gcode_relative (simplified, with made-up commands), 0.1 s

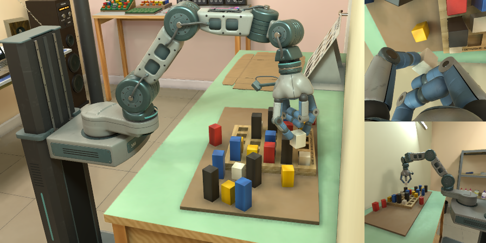R 708 -66 1014, 17 -19 -97, 76 65 1, 28, tips 0 -24 158, -16 0 128, 0 23 158, 22 0 96. Base. Camera 803 -1115 1536, -34 84 -42, 94 35 -7

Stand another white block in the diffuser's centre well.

G91 G1 X-11.1 Y17.9 Z2.3 A0.1 B0.1 C-4.0 S12.7
